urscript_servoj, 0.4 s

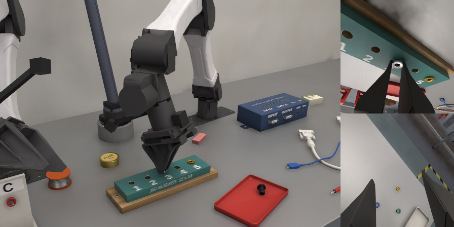R joints -29 -29 137 32 52 101, 362 -308 187, 75 30 -60, 65 -53 55, 75. L joints 60 31 81 65 110 81, 281 -46 47, 33 13 -94, -37 93 0, 17. Camera 830 -453 455, -73 57 -38, 62 79 0
servoj([-0.5060, -0.5031, 2.3835, 0.5534, 0.9021, 1.7630]) # right
rq_move(0) # right
servoj([1.0463, 0.5349, 1.4208, 1.1316, 1.9241, 1.4113]) # left
rq_move(198) # left

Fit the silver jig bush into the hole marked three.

servoj([1.0439, 0.5458, 1.4045, 1.1481, 1.9193, 1.4048]) # left
rq_move(62) # left
